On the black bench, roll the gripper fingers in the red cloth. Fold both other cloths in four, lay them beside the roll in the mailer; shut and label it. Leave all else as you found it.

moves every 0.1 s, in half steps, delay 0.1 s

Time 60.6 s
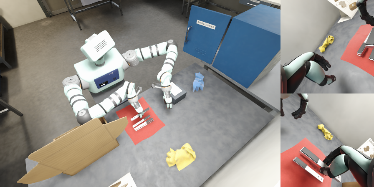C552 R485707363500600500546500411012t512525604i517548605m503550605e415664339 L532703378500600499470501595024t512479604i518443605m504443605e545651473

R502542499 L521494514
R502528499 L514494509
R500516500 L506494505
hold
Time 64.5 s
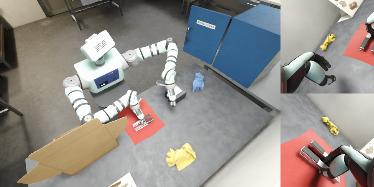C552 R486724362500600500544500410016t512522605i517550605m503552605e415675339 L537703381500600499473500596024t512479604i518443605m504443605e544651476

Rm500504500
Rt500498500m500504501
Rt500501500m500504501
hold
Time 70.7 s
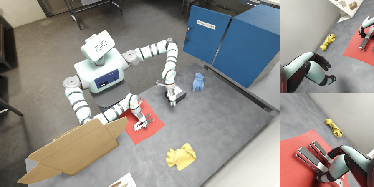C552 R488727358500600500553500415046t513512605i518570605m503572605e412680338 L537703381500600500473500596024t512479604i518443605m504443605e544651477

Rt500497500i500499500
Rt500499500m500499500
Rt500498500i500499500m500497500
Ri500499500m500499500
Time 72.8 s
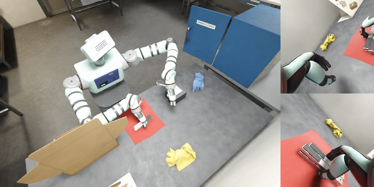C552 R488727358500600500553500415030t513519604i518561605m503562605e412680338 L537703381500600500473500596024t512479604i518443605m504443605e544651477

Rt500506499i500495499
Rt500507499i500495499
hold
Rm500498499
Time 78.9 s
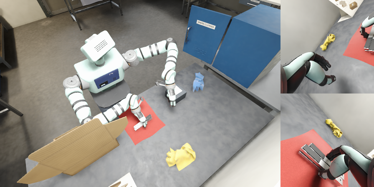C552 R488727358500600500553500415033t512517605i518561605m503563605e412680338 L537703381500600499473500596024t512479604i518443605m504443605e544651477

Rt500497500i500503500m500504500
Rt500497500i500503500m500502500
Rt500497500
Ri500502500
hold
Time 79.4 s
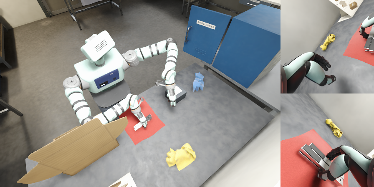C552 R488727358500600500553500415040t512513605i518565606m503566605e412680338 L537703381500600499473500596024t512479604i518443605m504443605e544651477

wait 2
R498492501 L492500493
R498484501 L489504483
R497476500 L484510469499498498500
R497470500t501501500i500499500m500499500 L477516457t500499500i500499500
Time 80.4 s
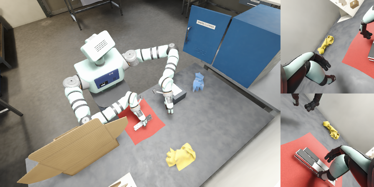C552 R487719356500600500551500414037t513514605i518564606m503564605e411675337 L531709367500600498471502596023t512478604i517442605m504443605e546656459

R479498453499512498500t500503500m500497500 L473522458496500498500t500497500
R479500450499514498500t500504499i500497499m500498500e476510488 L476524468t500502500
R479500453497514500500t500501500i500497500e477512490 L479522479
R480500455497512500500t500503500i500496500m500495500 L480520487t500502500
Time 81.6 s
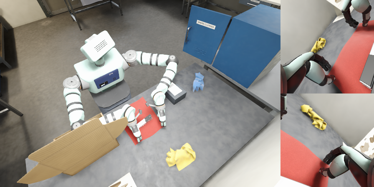C552 R480723331500600498536498407017t513526604i518554605m504556605e400679332 L520724355501600496471504596022t513478604i518443605m504444605e544665445

hold
R498496501
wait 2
L496496501
L494496499
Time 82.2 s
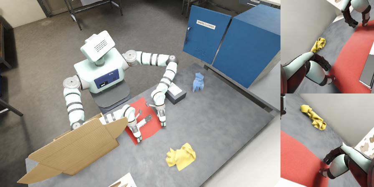C552 R481723331501600498536497407021t513523604i518557605m504556605e400679332 L520724355501600496471504596022t513478604i518443605m504444605e544665445

hold
hold
hold
R498500501 L498500501
R498502501 L498502501
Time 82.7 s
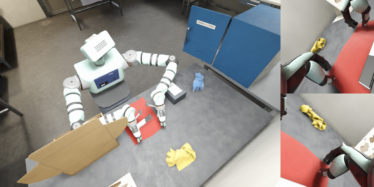C552 R481723331501600498536497407021t513523604i518557605m504556605e400679332 L519724355501600496471504596022t513478604i518443605m504444605e544665445

R497506502 L497506502
R497510502 L497510502
R498512501 L498508501
R498510501 L498506501
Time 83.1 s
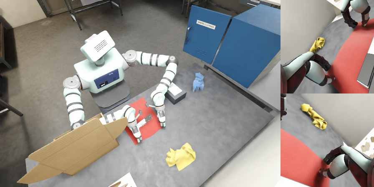C552 R481726331501600498536497407021t513523604i518557605m504556605e400681332 L519726355501600496471504596022t513478604i518443605m504444605e544667445

R498506501 L498504501
R496502501 L498502501
R496500501 L497502500
R498500501
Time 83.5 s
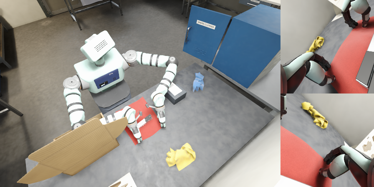C552 R480727331501600497536497407021t513523604i518557605m504556605e399682332 L520727355501600496471504596022t513478604i518443605m504444605e544667445

L497500502
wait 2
Rt500501500i500498500m500499500 Lt501499500i500502500m500501500
Rt501506499i500496499m500498500 Lt501496500
Rt501514497i500491498m500496499 Lt501487497i500508498m500504499
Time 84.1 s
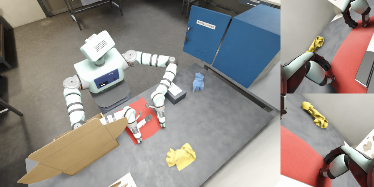C552 R481728331501600498536497407019t513523604i518555605m504556605e400682333 L519727355501600496471504596020t512477604i518445605m504444605e544667445

Rt502520494i499488496m500494498 Lt502479493i500512496m500507497
Rt502518493i499489496m500493497 Lt502484495i500510497m500506498
Rt501511496i500493498m500495499 Lt501488495i500508497m500506498
Rt499488504i501505503m500501502 Lt500497499i500503499m500503500
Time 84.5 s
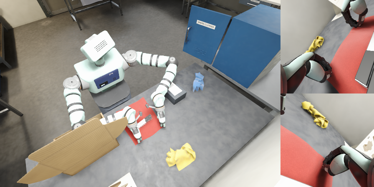C552 R481728331501600498536497407000t514539600i517547602m504549603e400682333 L519728355501600496471504596000t514461600i518453602m504451603e544668445

Rt499491504i500505502m500504502 Lt499512505i500494503m500497503
Rt499490504i500504502m500502502 Lt500508504i500496502m500496502
Rt500498501i500501500 Lt501499500i499502500m500500501
Rt501507498i500495499m500497499 Lt500503502i500501501m500501501
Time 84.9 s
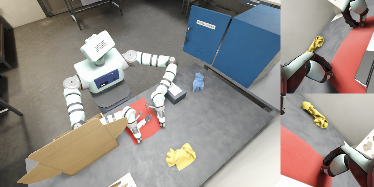C552 R481728331501600498536497407009t513530604i518551605m504551605e400682332 L519728355501600496471504596005t513467603i518450604m504449605e544668445

Rt502518493i499488496m500493497 Lt500496499i500502499m500502499
Rt503522490i499485494m500492496 Lt501489496i500506497m500504498
Rt502516493i500489496m500494498 Lt502481492i499511495m500506497
Rt502509496i500492497m500498500 Lt502483492i499510496
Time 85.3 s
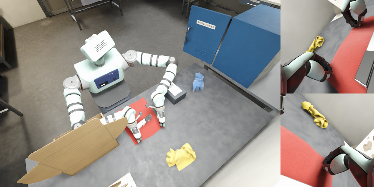C552 R481728331501600498536497407000t513541600i517546604m503545602e400682333 L519728355501600496471504596000t513461601i518454603m504454603e544668445

Rt500490504i500503502m500504503 Lt502485493i499511496m500504499
Rt501498501i499498499m500501501 Lt500509504i501497502m500497503
Rt500492503i500501501m500502502 Lt501506503i501497501m500497502
Rt500501500i500499499m500499500 Lt501497499i500503499m500501500
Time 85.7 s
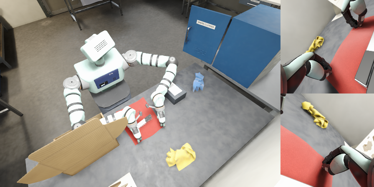C552 R481728331501600498536497407000t513536602i517546604m503547604e400682333 L519728355501600496471504596000t512462602i517453604m504454604e544668445

Rt500497502i500501501m500500501 Lt500500502i500502501m500503501
Rt500501501i500497500m500496500 Lt500499502
Rt500501501i500498501 Li500502501m500503501
Rt500503500i500496500m500495500 Lt500497500i500506500m500505500
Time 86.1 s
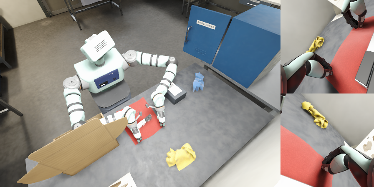C552 R481728331501600498536497407000t513535604i518545605m503544605e400682333 L519727355501600496471504596000t513462605i518453606m504456606e544667445

Rt500503500i500496500m500495500 Li500507499m500506499
Rt500504500i500495499m500495500 Li500507498m500506499
Ri500494499 Lt500494498i500505498m500502499
Rt500506499m500498499 Lt502483494i499511496m500504497
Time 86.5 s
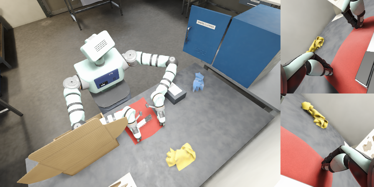C552 R481728331501600498536497407000t513536605i518544606m503540606e400682333 L519727355501600496471504596000t512463605i518456606m504459606e544667445

Rt501512495i499491496m501496497 Lt503473488i498516493m501507495
Rt502522490i498485493m501492496 Lt504470485i497520491m501509495
Rt504528485i497481490m501490494 Li497520490
hold
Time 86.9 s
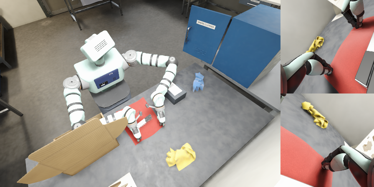C552 R481728331501600498536497407000t512539604i518542605m504539605e400682333 L519728355501600496471504596000t511458604i518458606m503460605e544668445

hold
Rt504524487 L498498501
Ri497483491
hold
hold
Ri497484492
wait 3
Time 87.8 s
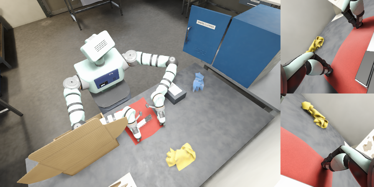C552 R481728331501600498536497407000t512540604i518540605m504539605e400682333 L519728355501600496471504596000t511457603i518459605m502461604e544668445

Rt504525487i497484491
Rm501491495
hold
hold
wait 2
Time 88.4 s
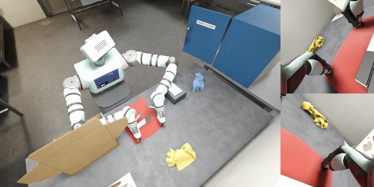C552 R481728331501600498536497407000t511542603i518540604m503538605e400682333 L519728355501600496471504596000t511457603i518459605m502461604e544668445

Rt505523488
Ri497484492
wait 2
Rt505524488i497483491
hold
Rm502491495
hold
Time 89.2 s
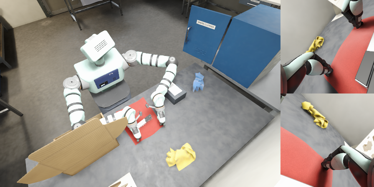C552 R481728331501600498536497407000t511542604i518540605m503538605e400682333 L519728355501600496471504596000t511457603i518459605m502461604e544668445

Rt505525487i497482490
hold
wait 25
R497494502 L498496501
R497492502t504522489i497484492m501492496 L498492501t505480490i498515493m502505497
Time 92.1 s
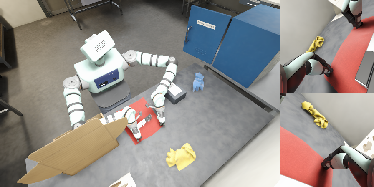C552 R480728331501600498536497407000t511542604i518540605m503538605e400682332 L519728355501600496471504596000t511455603i518459605m502462604e544668445

R498488501 L498488501
R497486502t504523488i497483491m501491495 L497486502t505479489i498516492m502506496
Rt503515493i498489495m500496497 L495490504t503487494i498511495m500502498
R497494502t501506498i498494498m500499499 L495494504t501498498i499507497m499500499
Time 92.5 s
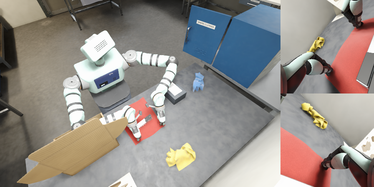C552 R480726332501600498536497407000t512542604i518541605m504538605e400681332 L519726355501600496471504596000t513455603i518456606m505461605e544667445

R497496502t500491500i501506501m499508502 Lt500511501i500496499m499493500
R495496504t501495500i503504502m499504501 L497496502t500510501i501499501m499496501
Rt500489499i503509502m499508500 L495496504t500515501i501494501m499492501
R495496504t499492500i501502501m499505501 Lt499512502i501498501m499495502
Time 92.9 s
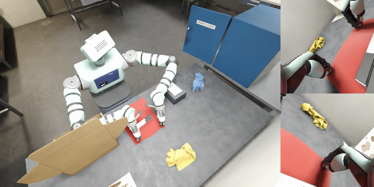C552 R480726332501600498536497407000t512539603i519546606m503541605e399681332 L519726356501600496471504596000t513459602i519453607m503458604e544666445

R495496504t499488500i501505500m499509501 L495496504t499515501i500495500m499491502
R495498504t500495500i500501499m500504500 L494496505t500505501i500497500m500497501
R495498504t500491501i500508500m501508500 Lt500508500i500490500m501493500
R495496504t501498501i499505500m501503500 L494498502t500501501i500495500m501498500
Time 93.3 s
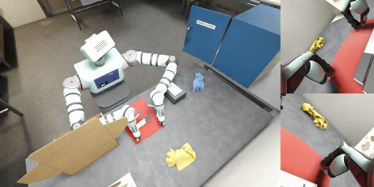C552 R480726333501600497536497407007t511529603i519547607m502549605e399681332 L518726356501600496471504596008t512472604i519452607m503451606e544666446

R495496504t501493501i499509500m501507500 Lt500506500i500492499m501493500
Rt501490501i499512499m500510500 L495498504t501510501i499488499m500490500
R497498502t501489501i500513499m500511500 Lt501510501m500489500
Rt501493500i500511498
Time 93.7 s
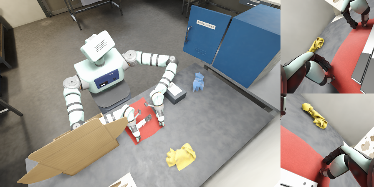C552 R479726333501600498536497407027t512519604i518558607m503560606e399681332 L518726357501600496471504596027t512480604i518440606m503441606e544666446

R497500502i500505498m501503500 L498498501i500497499
Rt500499500 L498500501
R498502501 L498502501
R498504501 L498504501
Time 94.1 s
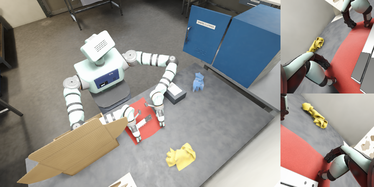C552 R479726333501600498536497407034t513516604i518562605m504563606e399681332 L518726357501600496471504596034t512484605i518437605m503437606e544667446

R498504501 L497504500
R498504501 L496502501
R497502502 L497504502
R496504501 L498506501
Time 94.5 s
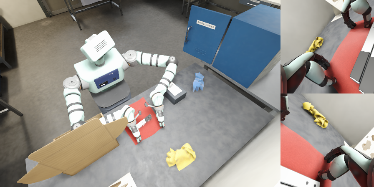C552 R479728333501600498536497407033t513517604i518562605m504563606e399682332 L518727357501600496471504596033t512483605i518437605m503437606e544667446

R497506500
L500508500t501502499
hold
Rt500498500
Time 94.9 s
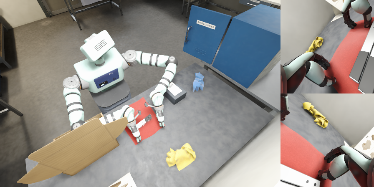C552 R479728333501600498536498407033t513517604i518562605m504563606e399682332 L518727357501600497471504596033t512483604i518437605m503437606e544668445

Lt502502501
hold
Rt500500501i500498500m500498500 L498506501t501500501i500502500m500501500
Rt500505499i499496499m500497499 Lt501496500i500503500m500502499
R498506501t501512498i499492498m500495498 L498506501t502487498i499508499m500506499
Rt501516496i499490497m500494498 L498506501t502479495i499513497m500508498
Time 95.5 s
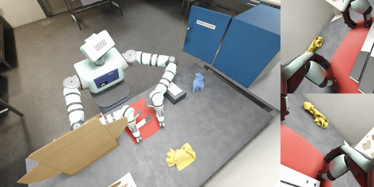C552 R479728334501600498536498407030t513518604i518560605m504561605e399682332 L518727357501600497471503596031t512483604i518439605m503439605e544668445

R499504498t500500501i500501501m500499501 Lt502483496i499510497
Rt500497501i500503501m500501501 Lt500507502i500496501m500498501
Rt499491503i501505502 L497500502t499514504i501491503
R495502504t499491502i501503501m499503501 L496500505i501489503m500493503
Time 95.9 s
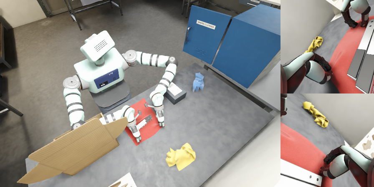C552 R479728333501600498536498407019t513526603i517557605m504558605e399682332 L518728357501600496471504596011t514469602i517447603m503445604e544668445

Rt499494502i500501501m499500501 Lt499507502i501495501m500497501
Rt500501500i500497500m500498500 Lt499507502i500499501m500500501
Rt500508498i499493498m500495499 L500504503t500505501i500502500m500502500
R498504504t501516496i500488497m500493498 Lt500500501m500501500
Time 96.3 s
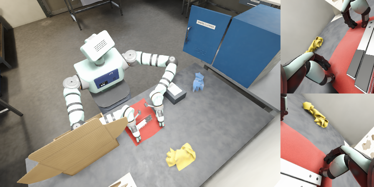C552 R479728334501600498536497407021t513524604i518557605m503558605e399682332 L517728357501600496471504596020t513474603i518441606m503442605e544668446

Rt501516495i500489497m500494498 Lt501491498i500507498m500503499
R498502501t501511497i500493498 L498504504t501486496i500511497m500505498
Rt500502500i500498500m500498500 Li500509497
Rt500498501i500501501m500500501 Lt500495499i500504499
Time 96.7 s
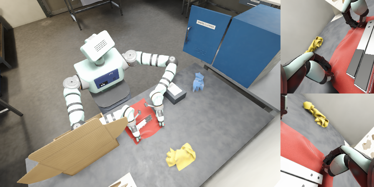C552 R479728334501600497536497407001t514536601i518548603m503551603e399682332 L517728358501600496471504596005t514465601i518449603m503446604e545668446

Rt500496502i500502501 Lt500502501i500499501m500500501
Rm500501501 L498500501t499504502i500498501
Rt499495502i500503501
Rt499494502i500503501m500501501 Lt500501501i500499501m500500501
R498502504t499492502i500503501 L498502504t500496499i500502500m500502500
Rt499494502i500502501m500500501 Lt501494498i500504499m500503500
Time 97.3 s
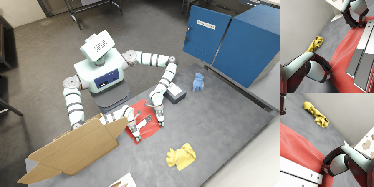C552 R479728334501600497536497407005t513533602i518550604m503551604e399682332 L517728358501600496471504596003t513465602i518450604m503448604e545668446

Rt500499501m500501501 Lt502486494i499510497m500506499
R497502502t501507498i500496499m500498499 Lt501488495
Rt502514495i500490497m500495498 L497502502t501490496i499508498m500503499
Rt501513495 Lt501492497i500506498m500501500
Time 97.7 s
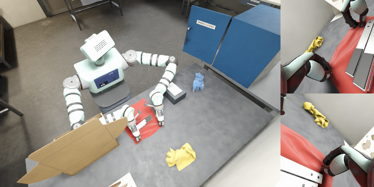C552 R479728334501600497536497407003t514535602i518549604m503551604e399682332 L517728358501600496471504596000t513462601i517451604m503453603e545668446

Rt501508497i500494498 Lt501496499i500504499m500499501
Rt501510496i499493497
R498502504t501511495i499492497m500498499 Lt501495499i500505499
Rt501514493i499490496m500497499 L498502504t501492497i500507498m500501499
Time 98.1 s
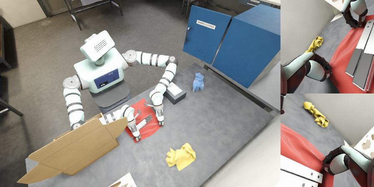C552 R479728334501600497536497407000t514537602i518548604m503547603e399682332 L517728358501600496471504596000t513462602i517451604m503453604e545668446

Rt502519490i499485494m501495498 Lt502485493i499512495m500504498
R498502504t503520489 Li499512495
Rt503521489i499484493m500496499 Lt502483491i499514494m500505498
L498504504t503480489i500517493m501505498
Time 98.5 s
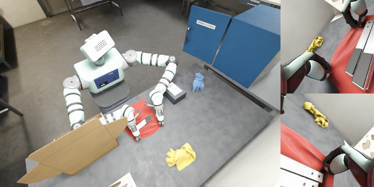C552 R479728335501600497536497407000t513538602i517548604m504545602e399682332 L517728358501600496471504596000t513461602i517451604m503454603e545668447

R497502502i501483493m500495498 Lt504479488m501505498
hold
Rt504521488 Lt503479488m500506497
Rt504522488 Li493511495
